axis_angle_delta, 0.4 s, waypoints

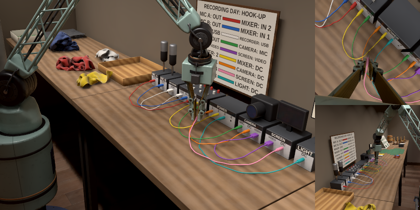R 719 -248 81, 5 9 -99, 76 -66 -2, 10. Base. Camera 106 -1404 686, 33 86 -40, 94 -35 1

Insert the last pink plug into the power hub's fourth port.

position: 7.6 -2.3 -1.0; rotation: -0.01 -0.02 -1.00 26.0; gripper: 0.5
base: 0.0 0.0 0.0
